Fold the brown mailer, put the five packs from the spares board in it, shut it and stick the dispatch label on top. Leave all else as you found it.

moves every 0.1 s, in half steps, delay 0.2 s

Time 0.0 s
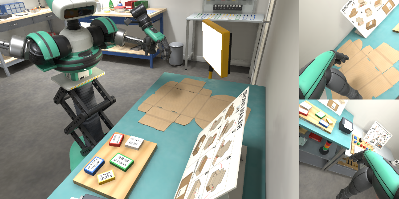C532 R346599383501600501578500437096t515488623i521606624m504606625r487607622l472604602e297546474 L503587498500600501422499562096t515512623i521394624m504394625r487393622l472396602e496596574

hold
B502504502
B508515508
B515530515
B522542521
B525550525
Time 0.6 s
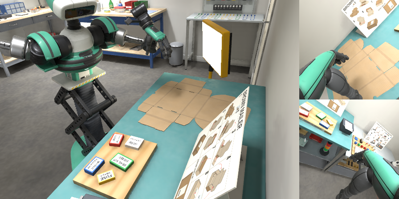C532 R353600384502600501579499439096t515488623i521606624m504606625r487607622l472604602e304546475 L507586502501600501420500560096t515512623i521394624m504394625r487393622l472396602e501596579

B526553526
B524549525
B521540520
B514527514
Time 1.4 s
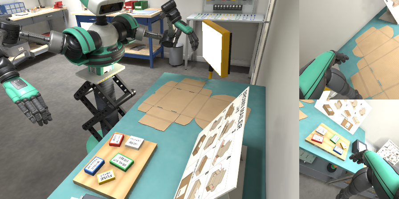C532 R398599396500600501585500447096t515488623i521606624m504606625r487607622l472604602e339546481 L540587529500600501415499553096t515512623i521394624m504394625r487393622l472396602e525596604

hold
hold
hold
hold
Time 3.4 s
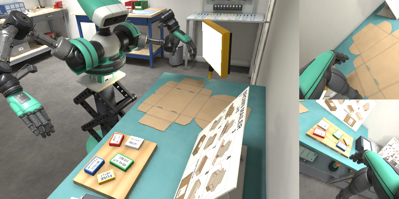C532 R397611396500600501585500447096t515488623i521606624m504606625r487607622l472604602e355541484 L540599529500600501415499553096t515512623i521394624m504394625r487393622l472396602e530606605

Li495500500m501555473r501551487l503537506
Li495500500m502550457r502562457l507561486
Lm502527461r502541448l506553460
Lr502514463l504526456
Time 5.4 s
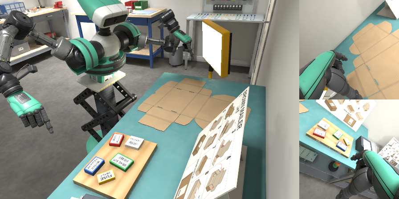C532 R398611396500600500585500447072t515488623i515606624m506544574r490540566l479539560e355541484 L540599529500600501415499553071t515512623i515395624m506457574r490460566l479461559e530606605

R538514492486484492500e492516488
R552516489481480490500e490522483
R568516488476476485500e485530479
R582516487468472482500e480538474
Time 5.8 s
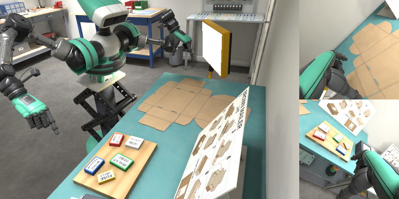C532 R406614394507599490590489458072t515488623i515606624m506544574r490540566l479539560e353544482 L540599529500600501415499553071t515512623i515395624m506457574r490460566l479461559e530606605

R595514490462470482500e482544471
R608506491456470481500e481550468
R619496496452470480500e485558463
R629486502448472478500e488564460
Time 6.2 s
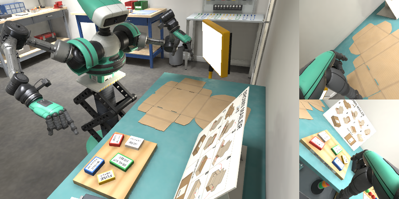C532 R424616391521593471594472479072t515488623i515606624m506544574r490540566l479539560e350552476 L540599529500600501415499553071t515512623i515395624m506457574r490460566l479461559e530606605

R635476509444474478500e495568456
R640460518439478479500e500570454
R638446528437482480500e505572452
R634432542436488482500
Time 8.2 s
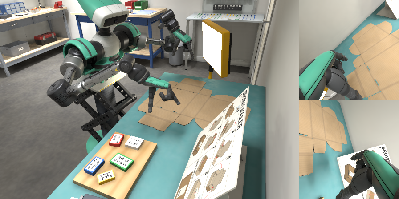C532 R510614434514597481592494538072t515488623i515606624m506544574r490540566l479539560e406603441 L540599529500600501415499553071t515512623i515395624m506457574r490460566l479461559e530606605

R508490588528454512500 L500498500
R505488571523460507500
R500488556517468505500
R498492540512478503500
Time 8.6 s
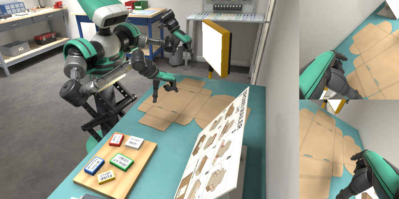C532 R511613450510600500579492561072t515488623i515606624m506544574r490540566l479539560e417605443 L540599529500600501415499553071t515512623i515395624m506457574r490460566l479461559e530606605

R499494523507488503500
R499498508504494502500
R499498502
hold
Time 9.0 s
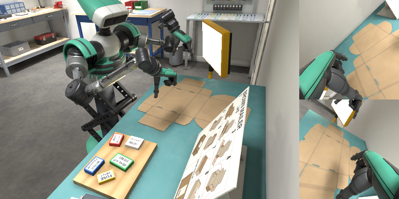C532 R511612456507599507571490569072t515488623i515606624m506544574r490540566l479539560e420605444 L540599529500600501415499553071t515512623i515395624m506457574r490460566l479461559e530606605

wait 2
R500500500
R503504499t500504501i500496501 L504504500500506500500t500496501i500510502e501498513
R509512495t500510502i500491502 L517516496498522499500t500490501i500516501e501494539
R515518491500498500500t500511501i500489501 L531528494496534498500t500489501i500516496e500490561
R518522488t500511500i500486496 L535534493496540500500t500489500i500512490e497498559
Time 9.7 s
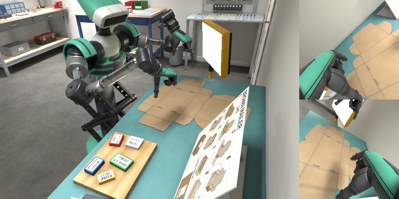C532 R511612456507599507572490569068t515490624i515603625m506544574r490540566l479539560e420605445 L541600528500600501417499555066t515510624i515401625m506457574r490460566l479461559e530605608

R518522488500496500500t500510495i500489492 L536536491496542500500t500490495i501511483e494510545
R516520487t500511489i500489485 L536534491496544500500t500488488i500505491
R516520487498498499500t500512483i500491486 L536534491494542498500t500488484i500503493
R516520487498498499500t500506489i500496492 L538534492494542498500t499495491i500502498e492532509
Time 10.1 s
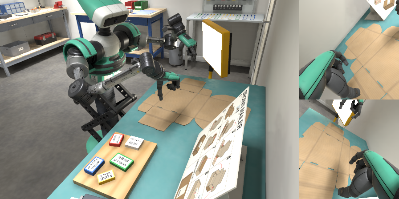C532 R515616453507599508570489570044t515506622i516585619m506544574r490540566l479539560e423606446 L548606527500600499435501576040t515494622i516421611m506457574r490460566l479461559e529606617

R517522490500496500500t500505493i500498497 L536536491496542498500t500496493
R516522487500496500500t499503499i500497500r500500499 L536536491496542500500t500497500i500503500m500500499
R518522488t500501498i500499499r500499500 L536534491496542498500t500501499i500500499m500499500
R516520487498498499500t500502499i500498499r500500499 L536534491496542498500t500499498m500500501
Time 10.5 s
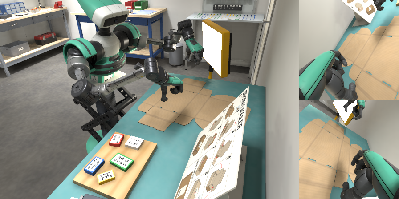C532 R518621451507599508569489572031t516516608i516578608m506544574r490540566l479539560e427606447 L555613525500600497460503592030t515485608i516423608m506457574r490460566l479461559e528611617

R517520490t501500499i500501500r500500501 L536536491496542498500m500500501
R516520487500496500500i500501500r500501500 L536536491496540500500
R516522487 L536536491496540498500
R518522488 L536534491496542498500
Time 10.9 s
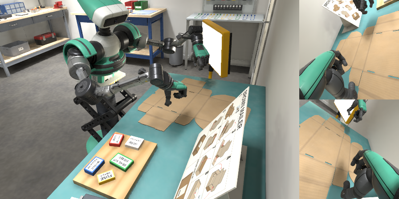C532 R522625449507599508568490573028t516517607i516577608m506544574r490540566l479539560e430606449 L563620523499600494488506599029t516483607i516423607m506456575r490460566l479461559e527614614

R518520488498498499500 L536534491496542498500
R518520488498496499500 L536534491496542498500
R515520489 L534534491496542498500
R515520491500498500500 L534532492496538498500
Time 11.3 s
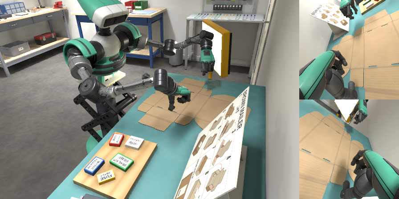C532 R525629446507599508566489574029t516517607i516577608m506544574r490541566l479539560e435606451 L570627521497600492517509598028t516483607i516423607m506456575r490460566l479461559e528612605

R510516491500498500500 L526526494497530497500
R506508496 L514514497499518497500
R501502498r500499500
hold
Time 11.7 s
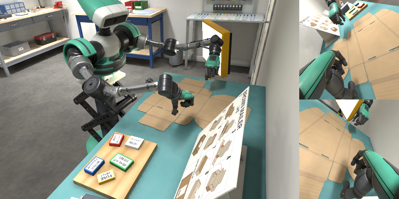C532 R528633444507599508565489576029t516517607i516577608m506544574r490541566l479539560e438605453 L576633519495599490540511591028t516483607i516423607m506456575r490460566l479461559e528608594

hold
hold
hold
R500498500
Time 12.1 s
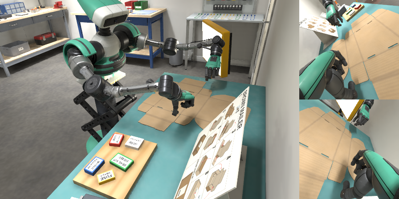C532 R528633444507599508565489576029t516517607i516577608m506544574r490540566l479539560e438605453 L576634520495599491541510591028t516483607i516423607m506456575r490460566l479461559e528607594

R502498501
hold
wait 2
R508542508 L498542488
R515580515 L495580481
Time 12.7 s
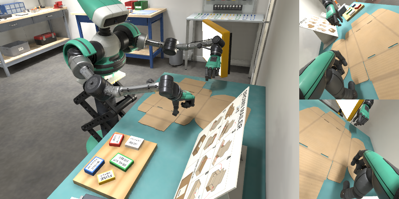C532 R529633444507599508565489576029t516517607i516577608m506544574r490540566l479539560e439605453 L576634520496599491541510591028t516483607i516423607m506456575r490460566l479461559e528607594

R514588513 L496586483
R507554505 L501554492
R500524500 L500524500
L497508501
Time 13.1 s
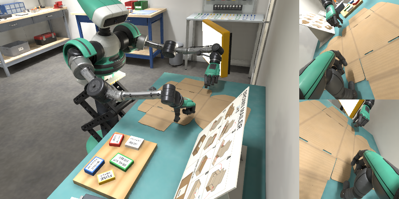C532 R531647446507599508565489576029t516517607i516577608m506544574r490540566l479539560e439611455 L576647517495599491541510591028t516483607i516423607m506456575r490460566l479461559e527612592

hold
hold
hold
R499500502
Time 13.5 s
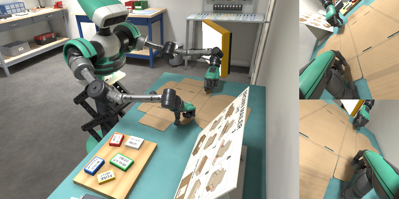C532 R531648446507599508565489576029t516517607i516577608m506544574r490540566l479539560e439611455 L576649517496599491541510591028t516483607i516423607m506456575r490460566l479461559e526613592

R499502502
L499500502
R500504500
L500502500
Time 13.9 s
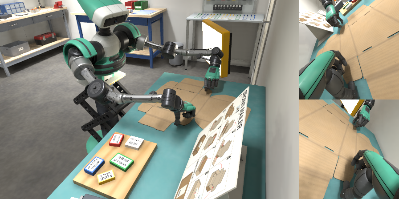C532 R531648446507599508565489576029t516517607i516577608m506544574r490540566l479539560e439611455 L576649517496599491541510591028t516483607i516423607m506456575r490460566l479461559e526613592

R500504500
L498500499
hold
hold
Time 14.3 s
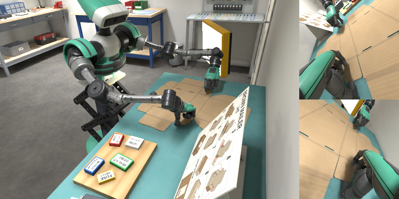C532 R531649446507599508565489576029t516517607i516577608m506544574r490540566l479539560e439612455 L576649517496599491541510591028t516483607i516423607m506456575r490460566l479461559e526613592

hold
hold
R499502502 L500500500
hold
R500504500 L500500500
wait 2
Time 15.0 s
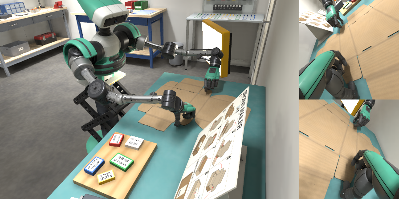C532 R531650446507599508565489576029t516517607i516577608m506544574r490540566l479539560e439612455 L576649517495599491541510591028t516483607i516423607m506456575r490460566l479461559e526613592

L498500499
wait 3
R499502502 L499500502
hold
R500504500 L500502500
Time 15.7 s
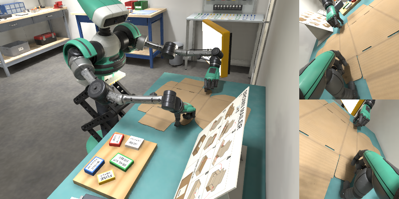C532 R531650446507599508565489576029t516517607i516577608m506544574r490540566l479539560e439612456 L576649517496599491541510591028t516483607i516423607m506456575r490460566l479461559e526613592

R500502500
R500502500 L500500500
hold
hold
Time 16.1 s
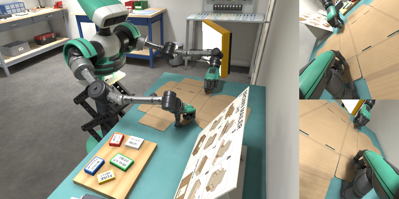C532 R531651446507599508565489576029t516517607i516577608m506544574r490540566l479539560e439612456 L576650517495599491541510591028t516483607i516423607m506456575r490460566l479461559e526613592

hold
hold
R500500500 L500500500
R499502502 L500502500
R499504502
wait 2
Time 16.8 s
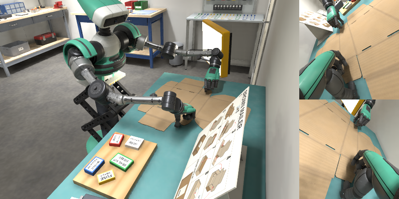C532 R531651447507599508565489576029t516517607i516577608m506544574r490540566l479539560e439613456 L576650517496599491541510591028t516483607i516423607m506456575r490460566l479461559e526614592

hold
L498498499
R503498503 L497500497
R504498506 L495500496
R504500506 L496500494
R502500505 L496498494
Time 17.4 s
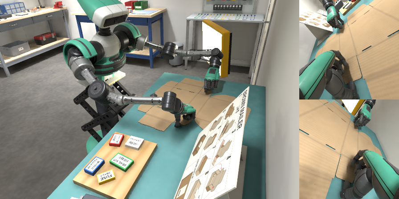C532 R532651447507599508565489576029t516517607i516577608m506544574r490540566l479539560e440612456 L575650516496599491541510591028t516483607i516423607m506456575r490460566l479461559e526614592

R504500506 L494498493
R503498508 L494498493
Lt501500500
R502500505500500500500
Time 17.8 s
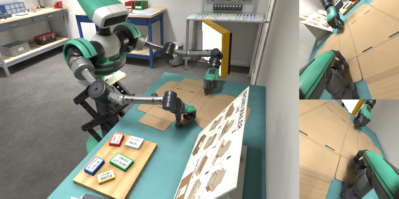C532 R532651448507599508565490575031t516515608i516577608m506544574r490540566l479539560e440613456 L575650515496599491541510591030t515485607i516423607m506456575r490460566l479461559e526614592

Rt500502499 L495500496
R504500506 Lt501498499
Rt500503498
Lt501497499
hold
Rt500503498
hold
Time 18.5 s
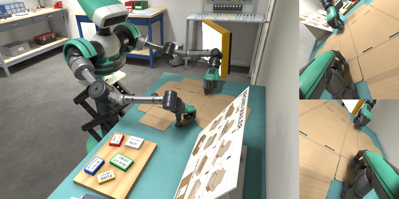C532 R532652448507599507565490575030t516516607i516577608m506544574r490540566l479539560e440613456 L575650515496599491541510591030t516485607i516423607m506456575r490460566l479461559e526614592

Rt500503498 Lt501496498
R501498507 L493500495
R493498512t500503498 L486500503
R483498519 L477500508
R486498518t500504498 L480500507
L487498501t500497498
hold
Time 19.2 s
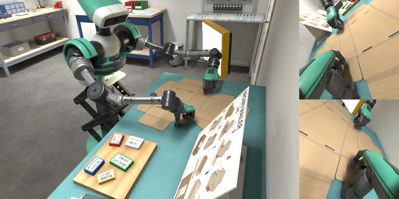C532 R529652449507600507565490576030t516516607i516577608m506544574r490540566l479539560e436615454 L573650517496600491541510591029t517484607i516423607m506456575r490460566l479461559e526617596

hold
Rt501503498 Lt499497498
L494498493
R504494510 L492494492
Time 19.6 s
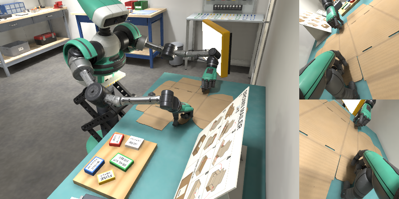C532 R529652449507599507565490575029t516517607i516577608m506544574r490540566l479539560e436615454 L572650517496600491541510591029t516483607i516423607m506456575r490460566l479461559e526617596

R507488514503498499500 L488486493497500501500
R513468521 L484466487
R517444531t500503497 L479442478t500497498
R527426544501502498500 L471426460497496501500
R539430562500508500500 L462430441499490502500
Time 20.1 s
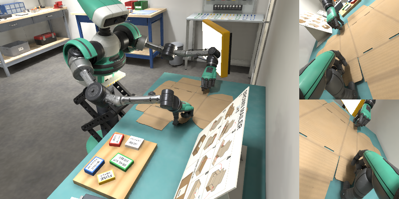C532 R530648450507599508564489576031t516515608i516577608m506544574r490540566l479539560e437613454 L571646517496599490540510591030t515485607i516423607m506456575r490460566l479461559e526616597

R547450568502520501500 L462450432499480502500
R552474563502532501500 L469472430499470502500t503499499
R544484545503540499500t500497501 L477484442500462500500t501502500
R535494536501542498500e493506497 L480494455500458500500t500503501
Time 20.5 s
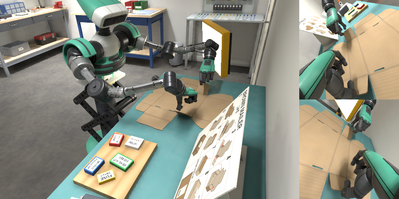C532 R537636461507599508571490570026t516520605i516577608m506544574r490540566l479539560e441611456 L565634506496599490532511594026t515480605i516423607m506456575r490460566l479461559e526614593

R523508523501542498500t500497501 L489506469498458499500
R514520508501542498500 L500520485498458499500e497518523
R509530499501542498500 L506532492500458500500
R509536499501542498500t500499500 L504536491500458500500
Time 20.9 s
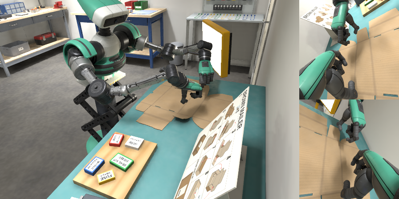C532 R543636467509599505588490547029t516517606i516578608m506544574r490540566l479539560e438613455 L562634498499599489504511599028t516483606i516423607m506456575r490460566l479461559e525617594

R512542507500540500500 L498542484499458502500
R519546517500538500500 L490544476500462500500
R520542524500528500500 L488542473500472500500
R516534520 L489534480500486500500
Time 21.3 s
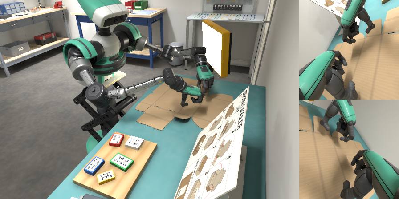C532 R545643467510599503597490520029t516517607i516578608m506544574r490540566l479539560e436617456 L563641495502599490475510596028t516483607i516423607m506456575r490460566l479461559e524622596

R507520509499504497500 L492520488
R502510505
R499500502
R499498502500500500500
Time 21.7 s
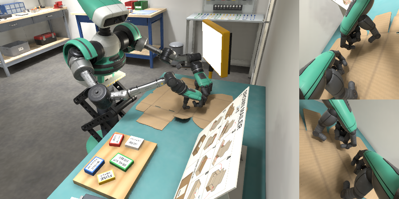C532 R548650471511599501599489510029t516517607i516578608m506544574r490540566l479539560e437619457 L561648491503599490466510594028t516483607i516423607m506456575r490460566l479461559e522624595

hold
R499492497500498500500 L501494503
R488462486500488500500 L508464517499510497500
R477428473499476502500 L516430533499522497500
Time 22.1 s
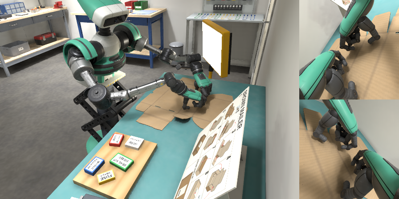C532 R548649470511599502599489512029t516517607i516578608m506544574r490540566l479539560e437619457 L561647492503599490467510594028t516483607i516423607m506456575r490460566l479461559e522624595

R467418471499466502500 L516420544501534498500
R461430475499460502500 L508432547500538500500
R450448479500458500500 L497446553500540500500
R437458480500460500500 L490458565500540500500
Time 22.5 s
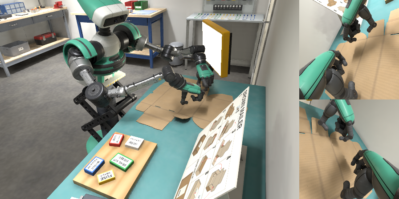C532 R541634465510599503593490535029t516517607i516578608m506544574r490540566l479539560e435613454 L563633500502599489489511599028t516483607i516423607m506456575r490460566l479461559e525618598

R413474485499462502500 L475470585502540501500
R393486492501464503500 L460486600502538501500
R383504505501466503500e415512471 L446504603502532501500
R385518516501470503500e408514476 L435518596502528501500e483520593
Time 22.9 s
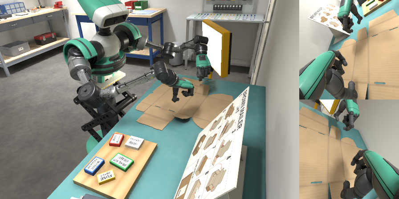C532 R527629462509599505583489555029t516517607i516578608m506544574r490540566l479539560e426613449 L559628515500599489512511599028t516483607i516423607m506456575r490460566l479461559e526618608

R389530527501474503500e404514481 L427530591501526503500e476518594
R390536534501476503500 L423536585501526503500
R391540537501476503500 L419540583501524503500
R392544539501478503500 L419542579502522501500
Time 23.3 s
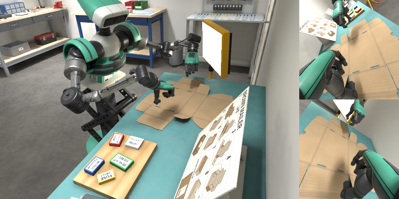C532 R504634467508599507571489569029t516517607i516578608m506544574r490540566l479539560e407616445 L545633533498599489530511595028t516483607i516423607m506456575r490460566l479461559e521622627

R402554541501486503500 L418552570
R419558544 L425558555
R450542531 L449542533
R479518515 L477518512501502503500
